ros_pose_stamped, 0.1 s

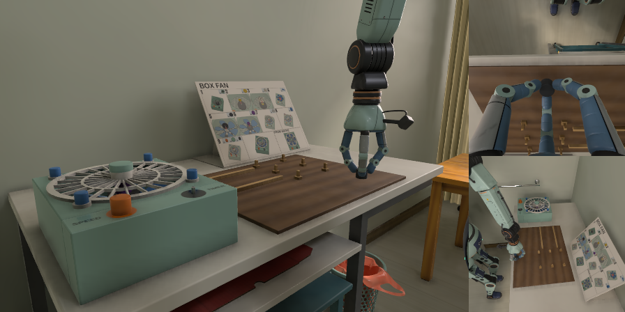R 357 -168 58, -1 0 -100, 51 86 0, 22, tips 0 -19 146, 17 9 147, -16 9 146. Base. Camera -21 526 255, 76 -62 -22, -63 -77 -2
pose: {position: {x: 0.3566, y: -0.1680, z: 0.0576}, orientation: {x: -0.262, y: -0.965, z: 0.000, w: 0.003}}
gripper: {position: 0.0220}
thumb: {thumb_x: 0.0000, thumb_y: -0.0191, thumb_z: 0.1465}
index: {index_x: 0.0168, index_y: 0.0095, index_z: 0.1465}
middle: {middle_x: -0.0162, middle_y: 0.0094, middle_z: 0.1463}
base: {forward: 0.0000, left: 0.0000, turn_left: 0.000}

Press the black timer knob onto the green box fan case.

pose: {position: {x: 0.3566, y: -0.1680, z: 0.0656}, orientation: {x: -0.262, y: -0.965, z: 0.000, w: 0.003}}
gripper: {position: 0.0072}
thumb: {thumb_x: 0.0000, thumb_y: -0.0153, thumb_z: 0.1452}
index: {index_x: 0.0113, index_y: 0.0071, index_z: 0.1441}
middle: {middle_x: -0.0108, middle_y: 0.0060, middle_z: 0.1445}
base: {forward: 0.0001, left: 0.0001, turn_left: 0.000}
